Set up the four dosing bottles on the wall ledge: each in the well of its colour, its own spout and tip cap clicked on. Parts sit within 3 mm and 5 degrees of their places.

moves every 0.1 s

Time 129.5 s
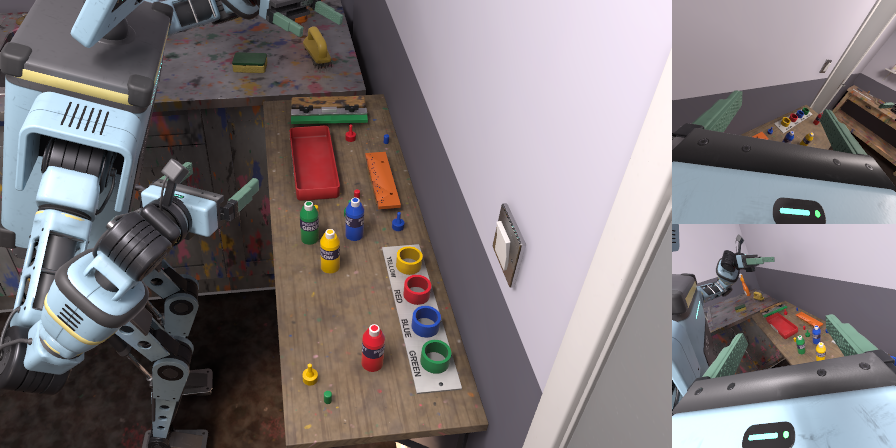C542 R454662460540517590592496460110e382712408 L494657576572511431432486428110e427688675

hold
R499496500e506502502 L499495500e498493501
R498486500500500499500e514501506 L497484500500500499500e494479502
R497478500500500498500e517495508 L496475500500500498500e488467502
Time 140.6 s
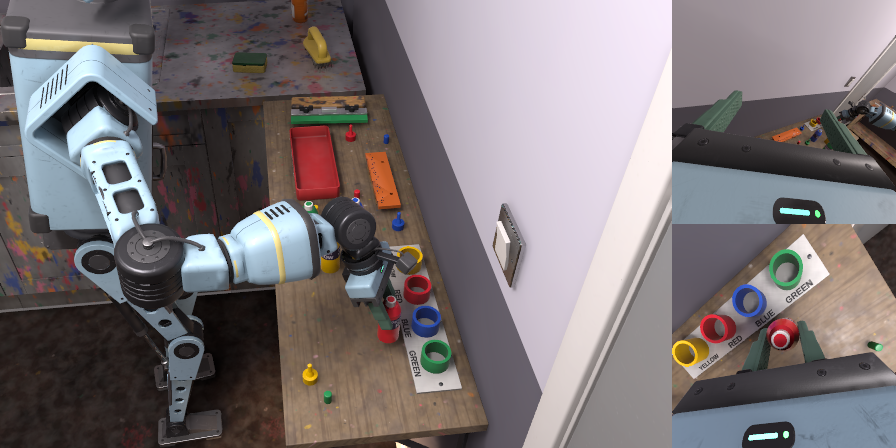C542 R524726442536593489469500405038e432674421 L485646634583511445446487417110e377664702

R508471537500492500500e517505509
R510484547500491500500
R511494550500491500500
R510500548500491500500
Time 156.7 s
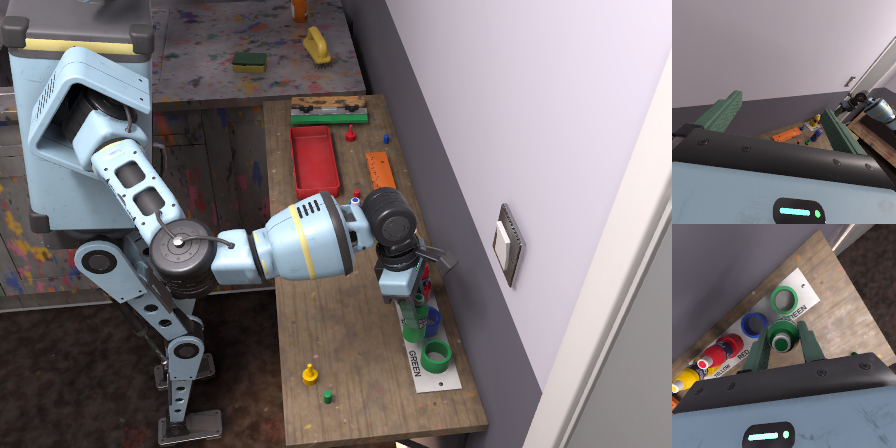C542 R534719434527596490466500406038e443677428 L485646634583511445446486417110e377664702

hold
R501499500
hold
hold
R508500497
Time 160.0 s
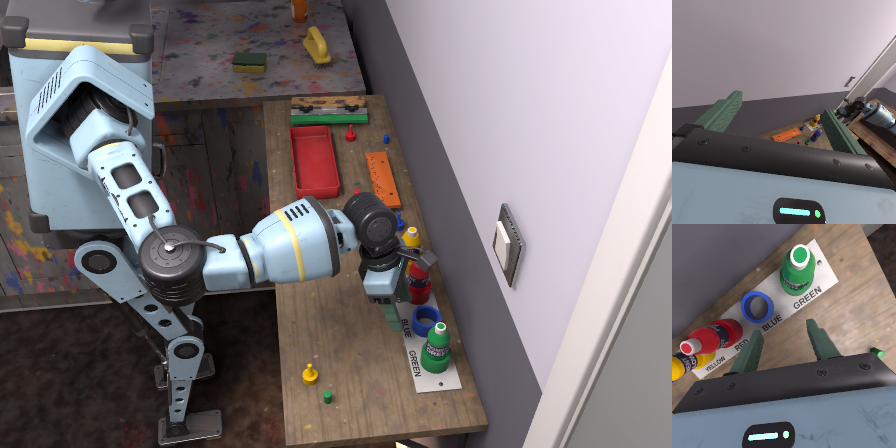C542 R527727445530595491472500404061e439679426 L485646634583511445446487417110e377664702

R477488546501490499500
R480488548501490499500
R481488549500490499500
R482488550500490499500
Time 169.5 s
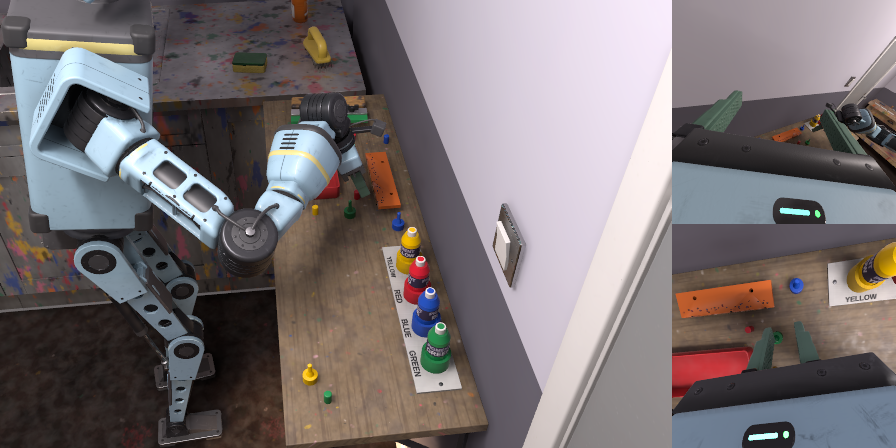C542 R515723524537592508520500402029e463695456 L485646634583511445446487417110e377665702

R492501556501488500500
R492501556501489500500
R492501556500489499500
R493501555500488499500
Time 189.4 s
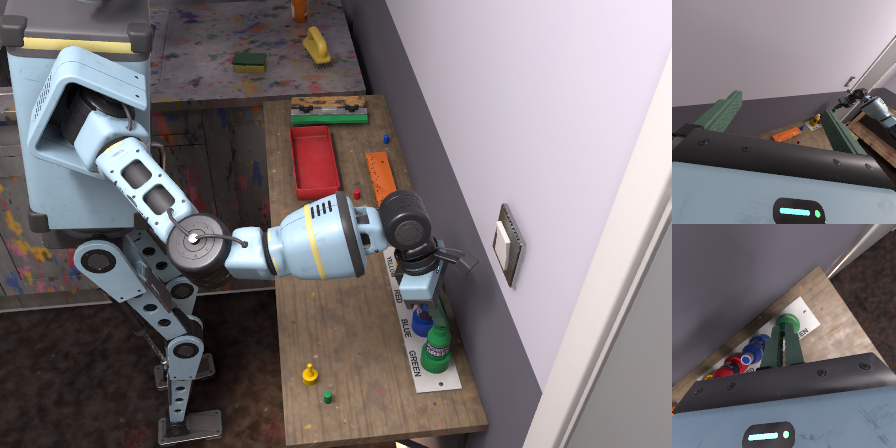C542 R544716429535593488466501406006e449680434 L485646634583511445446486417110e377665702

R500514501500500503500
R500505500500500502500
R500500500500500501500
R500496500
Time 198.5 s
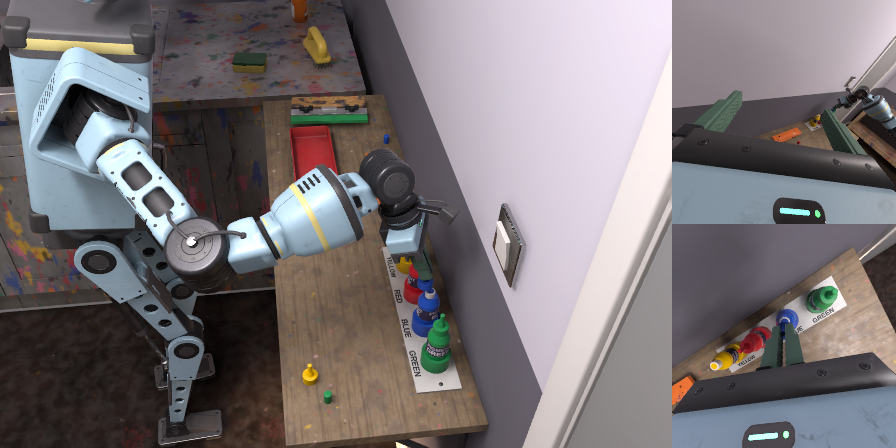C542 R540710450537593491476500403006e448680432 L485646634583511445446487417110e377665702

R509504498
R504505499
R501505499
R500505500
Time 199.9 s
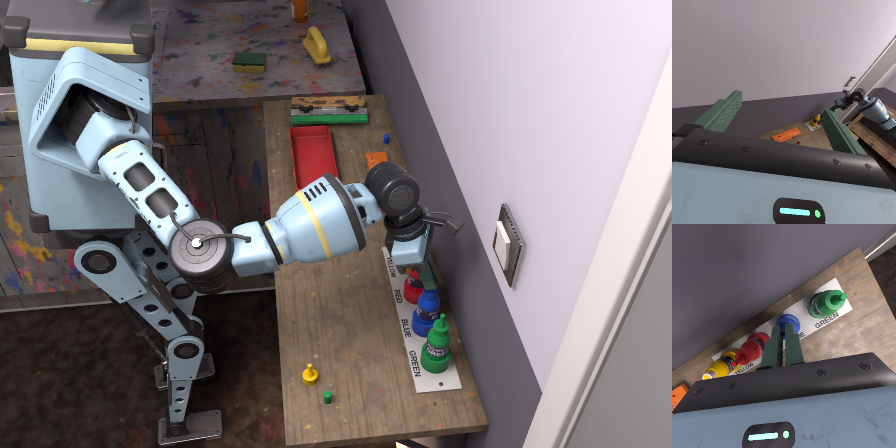C542 R542716449537592491475500403006e449682434 L485646634583511445446487417110e377665702

R499519500
R499523500501499504500
R499523500
R499522500
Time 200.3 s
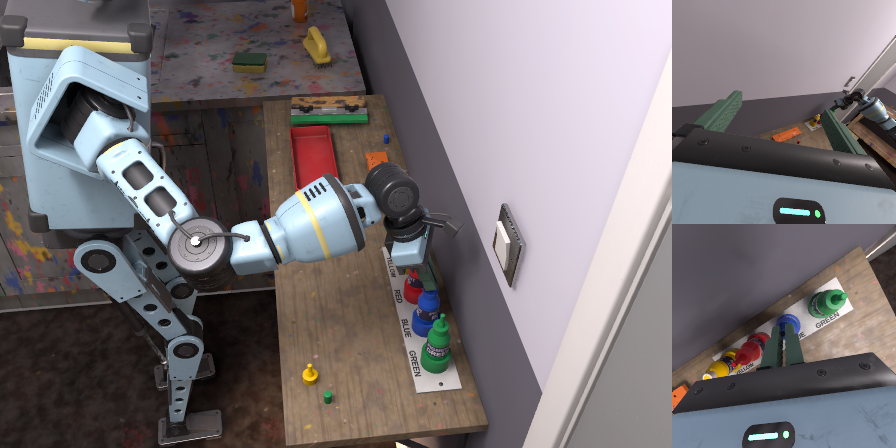C542 R542716449538592491475501403006e449682434 L485646634583511445446486417110e377665702

R499514500500500503500
R499505500499500502500
R500500500
R500496499500500501500
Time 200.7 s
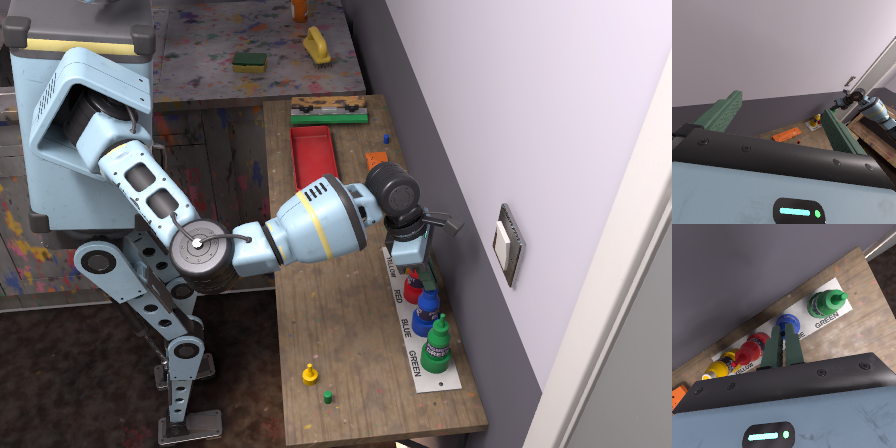C542 R542716449537592491475500403006e449682434 L485647634583511445446486417110e377665702

R499495499
R500495500500500499500
hold
R500500500
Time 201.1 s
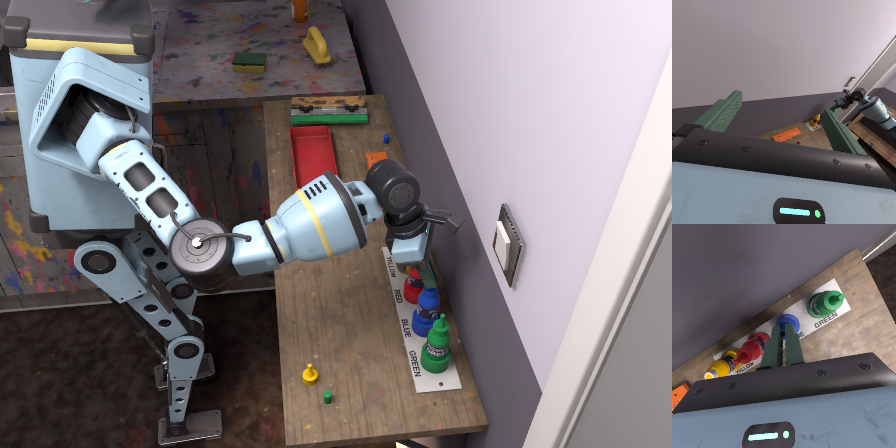C542 R542715449537592491475500403006e449682434 L485646634583511445446487417110e377665702

hold
hold
R500503500
R500506500
R500506500
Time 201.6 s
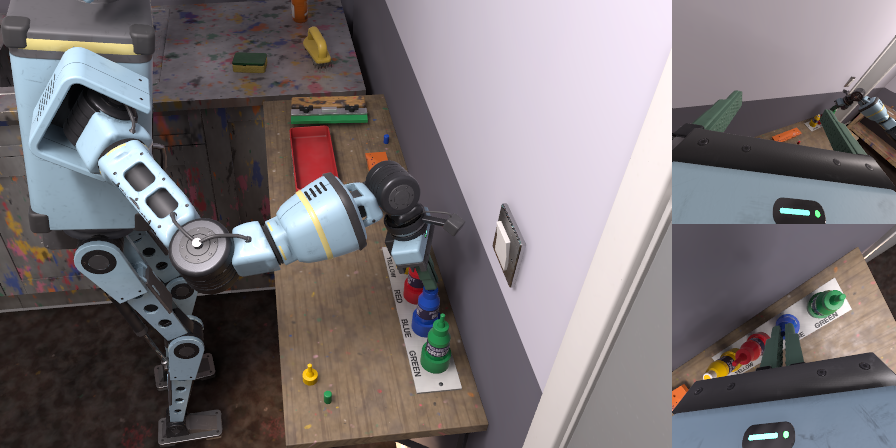C542 R542716449537592491475500403006e449682434 L485646634583511445446487417110e377665702

R500503500500500500515
hold
hold
hold
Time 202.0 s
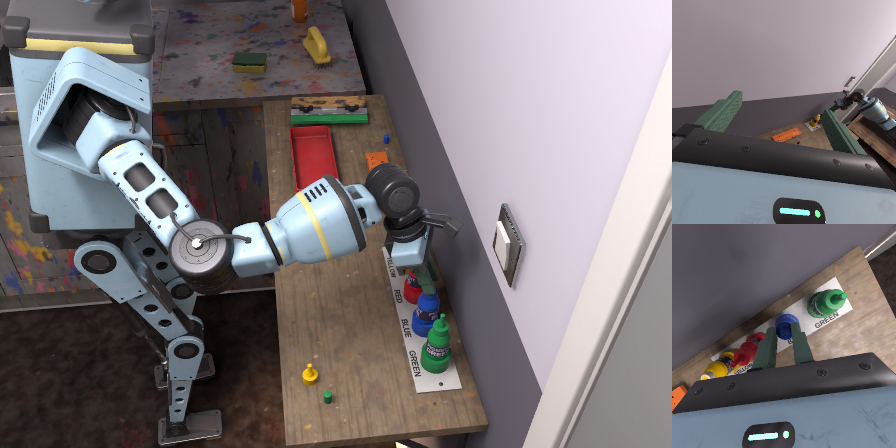C542 R541717449537592491475500403021e449682433 L485646634583511445446487417110e377665702

R499500500
R492499502
R482498503
R466498500500502500500
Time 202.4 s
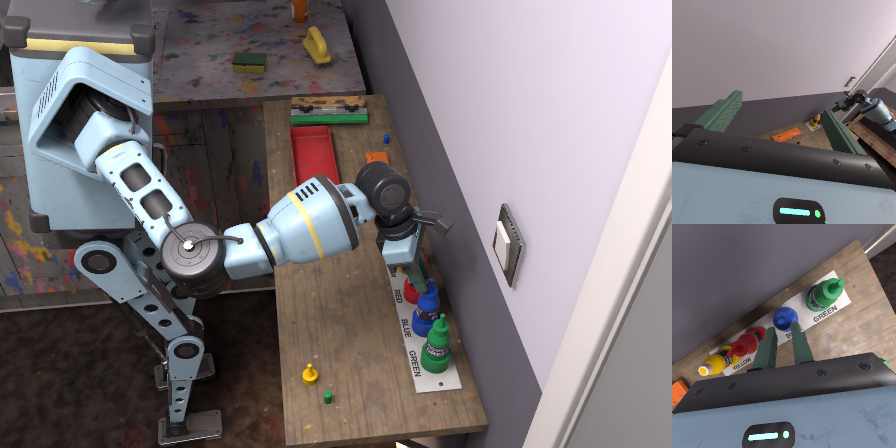C542 R536716450537592490475500403021e446681431 L485646634583511445446487417110e377665702

R454499494500505500509
R449502487501507501500
R448506480501509501500
R450508475501510501500
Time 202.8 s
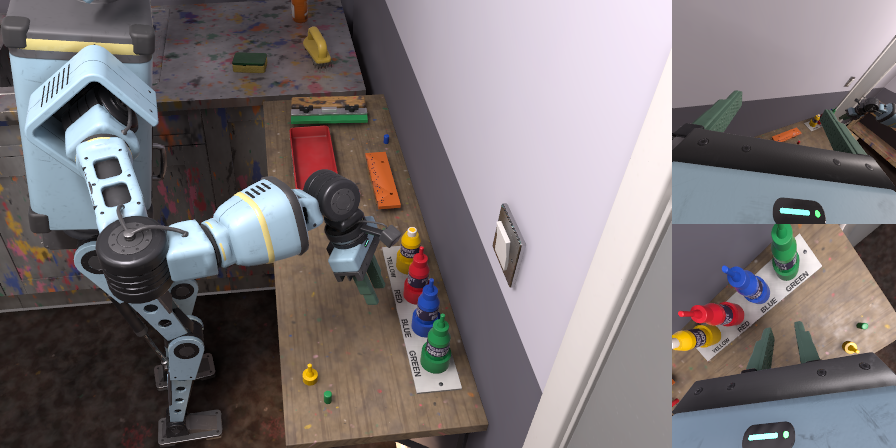C542 R514717444536592486464500407030e428668419 L485646634583511445446487417110e377665702

R451509472500510501500
R452511470500510501500e462444495
R454513469501509501500e466454500
R458516469501508501500
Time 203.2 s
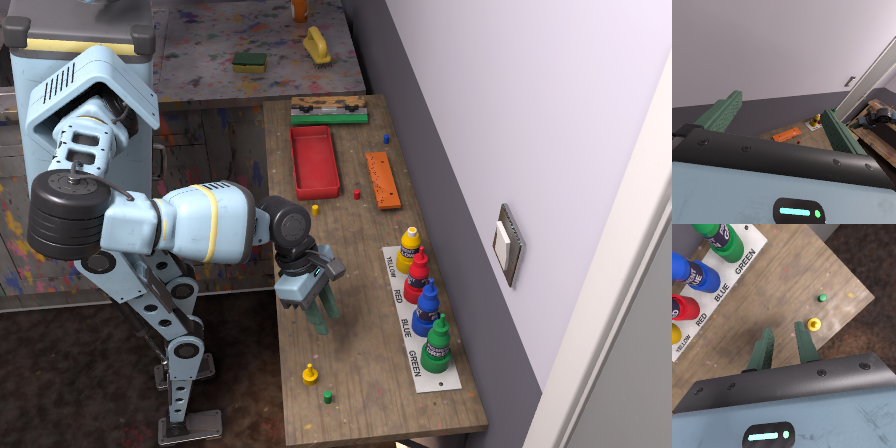C542 R494722431533593482451500413030e411644416 L485646634583511445446487417110e377665702

R463518470500508501500
R476521479
R492517488
R499510495
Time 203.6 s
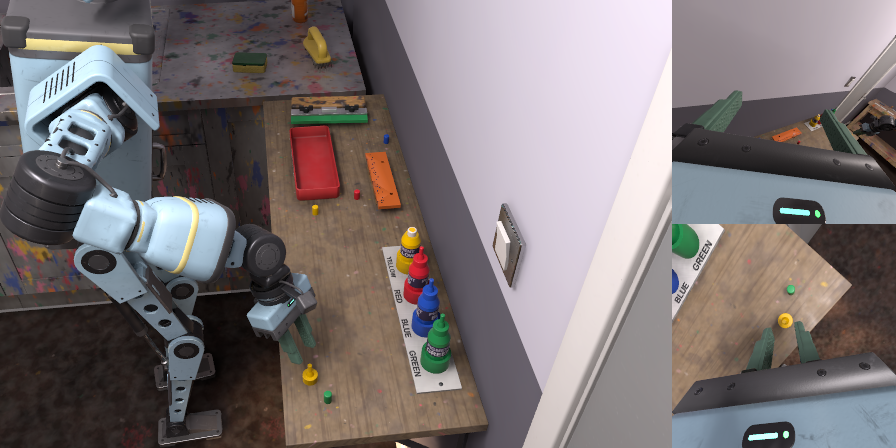C542 R486730423531593480446500416030e406637417 L485646634583511445446487417110e377665702

hold
hold
hold
hold
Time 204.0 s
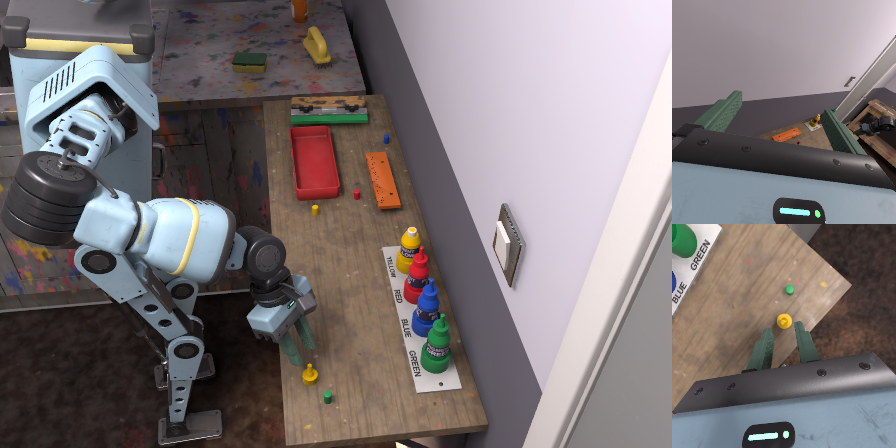C542 R486730423531593480447500416030e407637417 L485646634583511445446487417110e377665702

R502504500
R503509499
R504515498
R505519497
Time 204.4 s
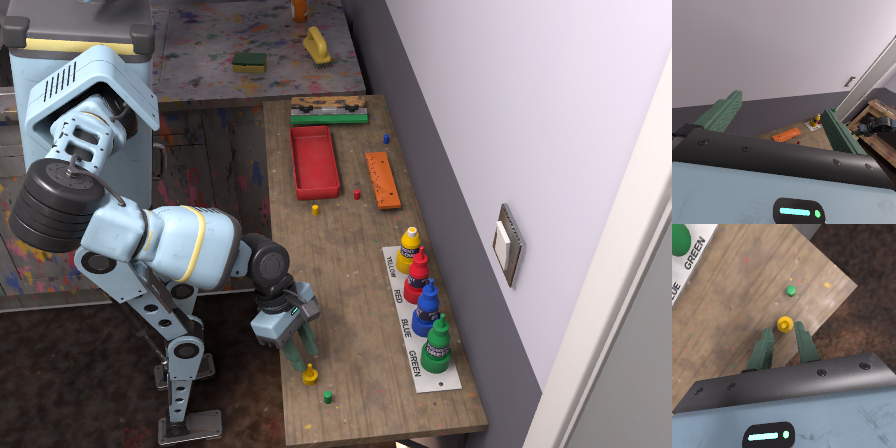C542 R487735423531593480447500415030e408640416 L485646634583511445446487417110e377665702

R504517496
R503511497
R502505499
hold
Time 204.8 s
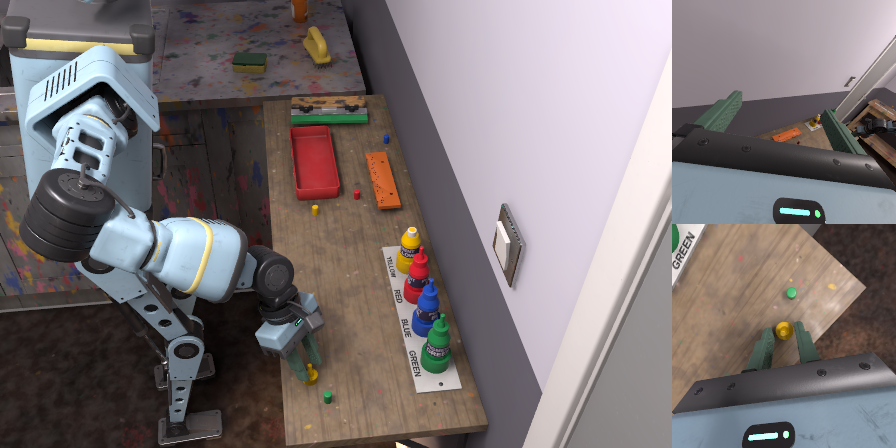C542 R488739422531593480447500415030e411644416 L485646634583511445446487417110e377665702

hold
R500500500500501500470
hold
hold
hold
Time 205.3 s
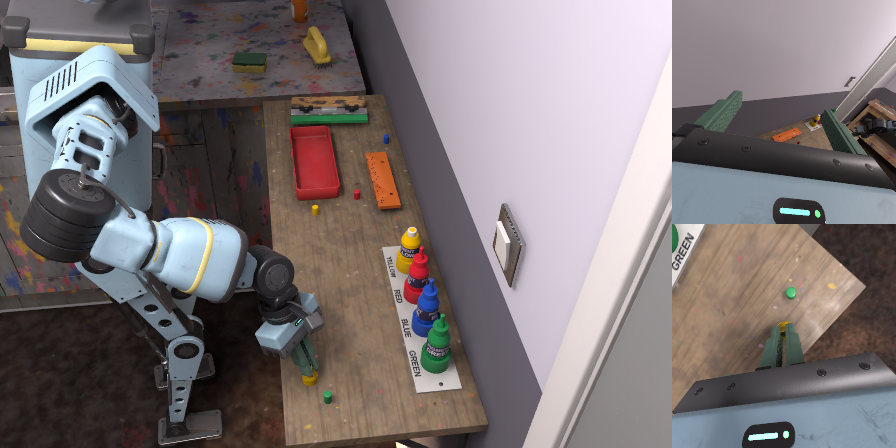C542 R488739422531593480446500416006e411644416 L485646634583511445446487417110e377665702

R500498500
R500492501
R502483503
R509474513500499500500
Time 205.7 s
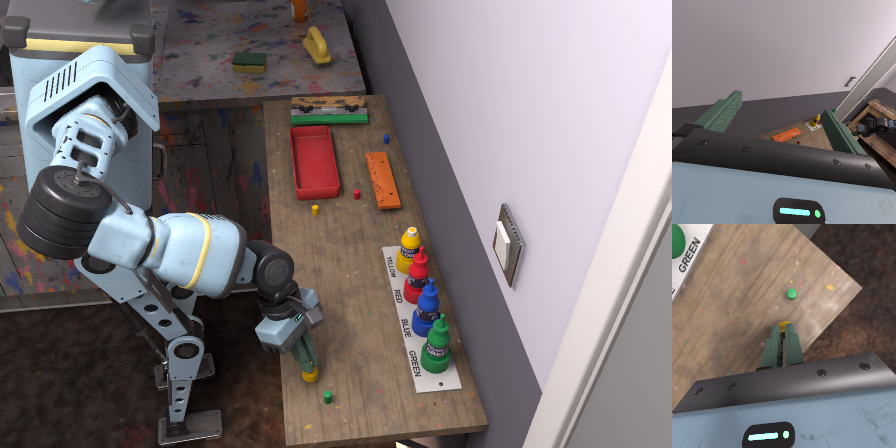C542 R488737422531593480446500416006e410642416 L485646634583511445446487417110e377665702

R516468526500498500500
R521470535500496500500
R524475541500493500500
R527480543500492500500
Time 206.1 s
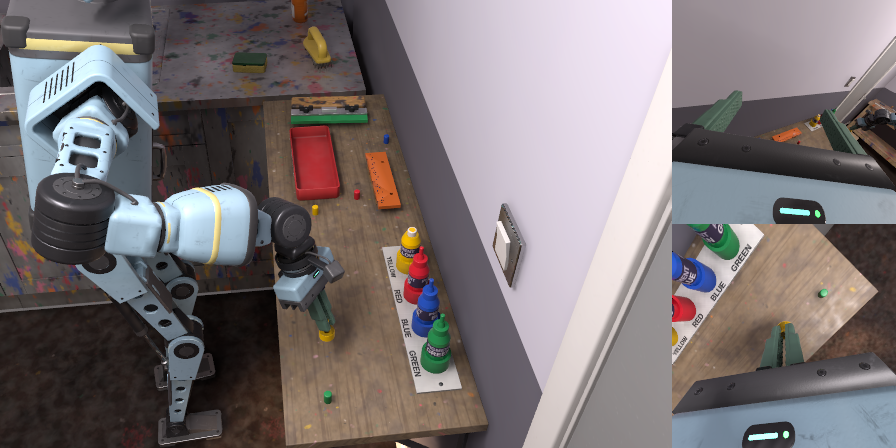C542 R497723436532593482451500413006e414647415 L485646634583511445446487417110e377665702

R527482544500493500500
R527484545500493500500
R528485546500492500500
R528486546500492500500
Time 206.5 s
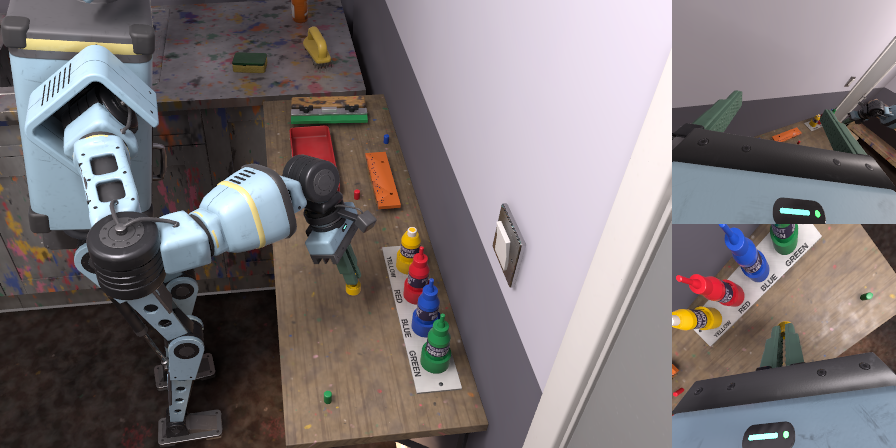C542 R509716456534593486462500408006e428668419 L485646634583511445446487417110e377665702

R528487546500493500500e544541528
R528490546500493499500
R527492546500493499500
R526495546500494500500
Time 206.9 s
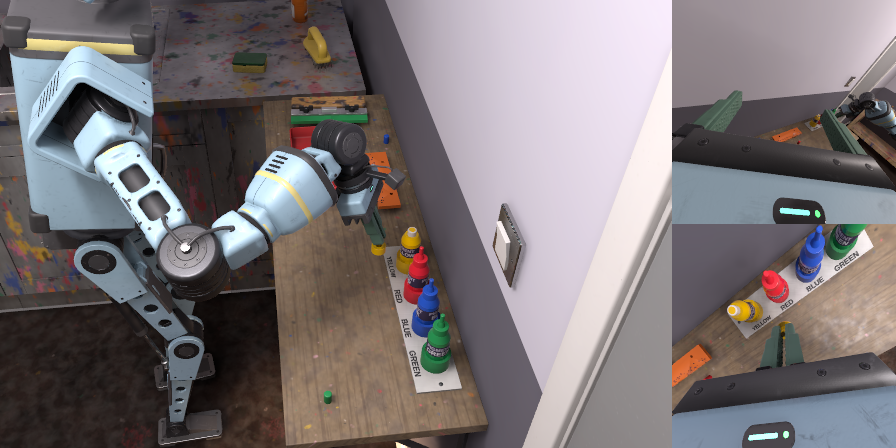C542 R521711476535593490472500404006e447683432 L485646634583511445446487417110e377665702

R525496543500495500500
R520498533
R513500521
R506500510
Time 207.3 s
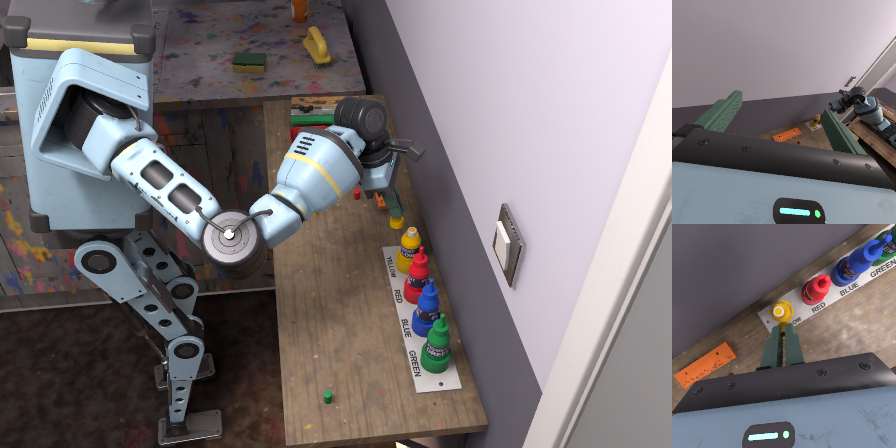C542 R530710490536593491476500403006e459687445 L485646634583511445446487417110e377665702

hold
hold
R499501499500499500500
hold
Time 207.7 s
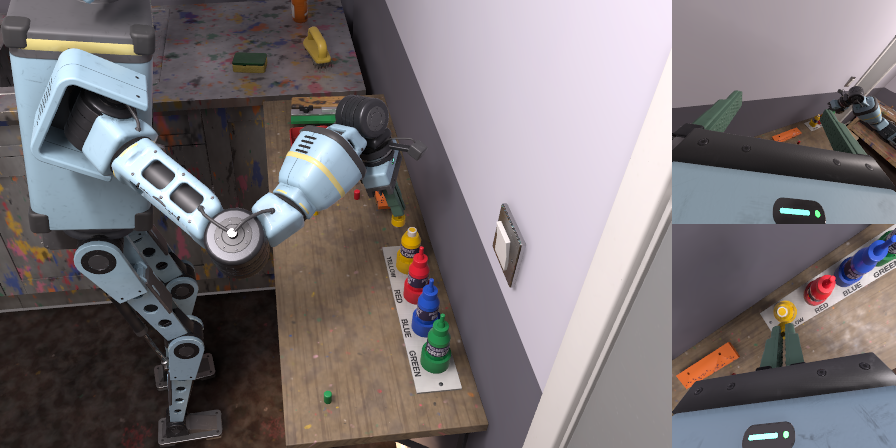C542 R530710491536593492477500403006e459687446 L485646634583511445446487417110e377665702

R500500500
R501500500
R506500499
R512500497
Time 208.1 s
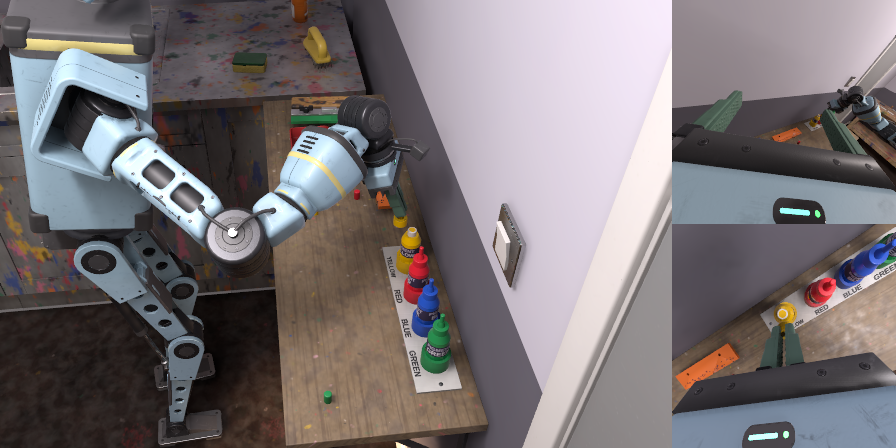C542 R532710490536593492477500403006e459687446 L485646634583511445446487417110e377665702

R515501497
R514503497
R510505498
R505505499
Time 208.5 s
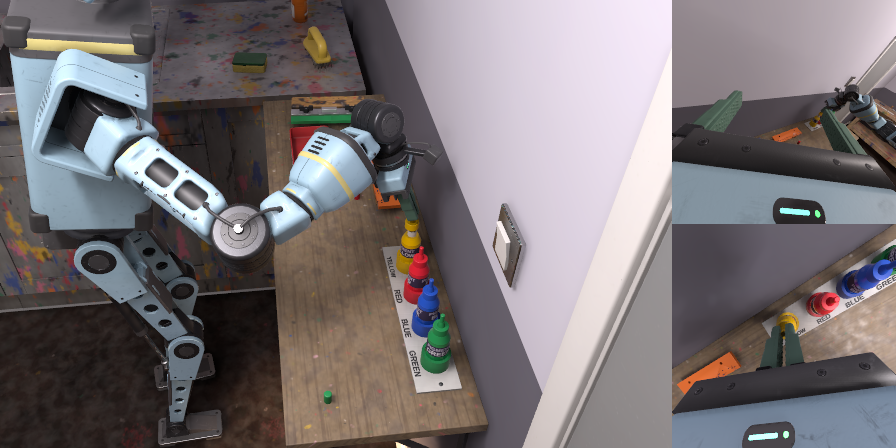C542 R537711489536593492477500403006e461687448 L485646634583511445446487417110e377665702

R501505500
R500506500
R500507500
R500506500
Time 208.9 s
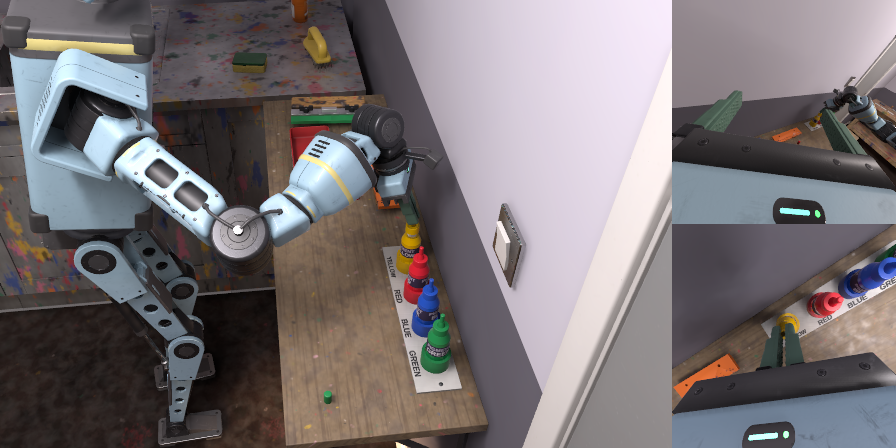C542 R537714489536593492477500403006e461687448 L485646634583511445446487417110e377665702

R500504500
hold
hold
hold
R500503500
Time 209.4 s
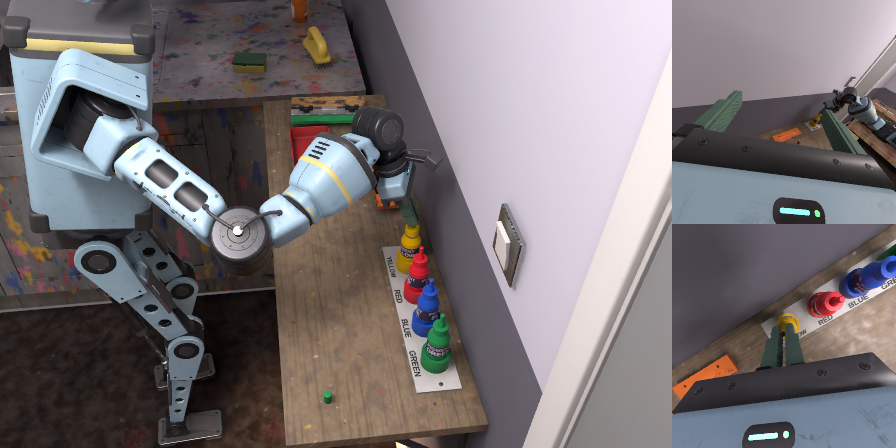C542 R537715489536593492477500403006e461688448 L485646634583511445446487417110e377665702

R500507500
R499512500500500501500
R499514500500500502500
R499520500500500504500
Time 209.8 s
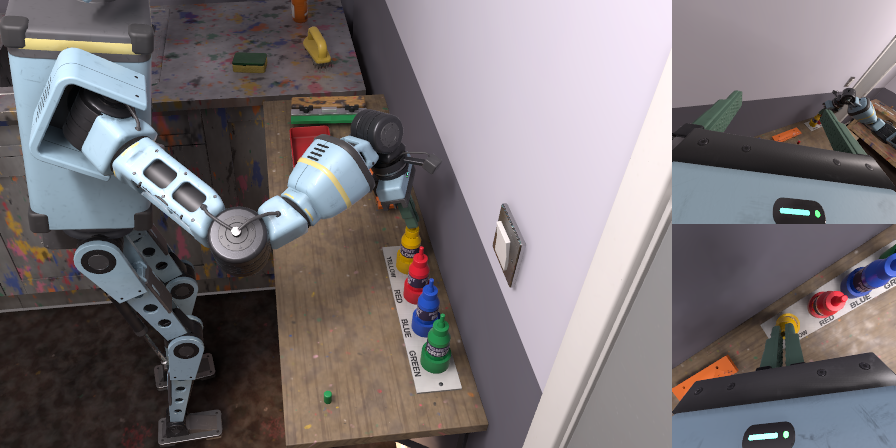C542 R537716489537593492477501403006e460688448 L485646634583511445446487417110e377664702

R498524500
R498525500
R498522499
R499514499500500504500
